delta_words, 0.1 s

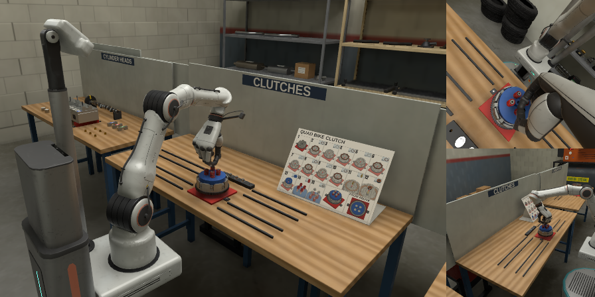R -28 632 1428, 11 98 16, -51 19 -84, 0, tips 22 55 156, 27 70 155, 9 64 89, -14 61 80, -32 59 73. Base. Camera 755, 1 36 93, 100 -2 0

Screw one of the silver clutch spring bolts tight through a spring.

R left 8 down 1 away 3 cw 22 tipleft 1 open 1t505523488i503486490m500500500r500500500l501500501 B500500500
